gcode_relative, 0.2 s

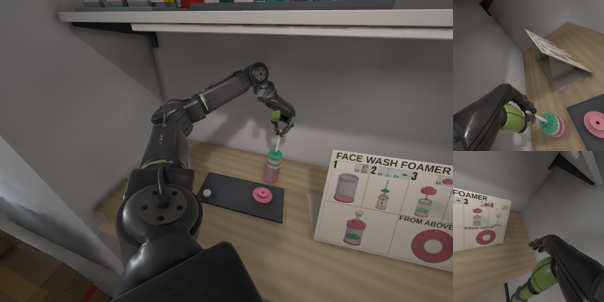R 545 -162 358, 0 0 -100, 100 0 0, 96, tips 15 -12 123, 21 106 124, 4 106 125, -13 107 122, -28 104 102. L 496 468 243, 2 -2 -100, -82 57 -3, 0, tips 15 -39 125, 24 -51 125, 7 -54 125, -10 -41 61, -21 -40 55. Base. Head 62 38. Camera 64 78 585, 37 69 -62, 88 -47 0

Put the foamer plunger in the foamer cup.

T2 G91 G1 X-0.4 Y-0.3 Z-2.9
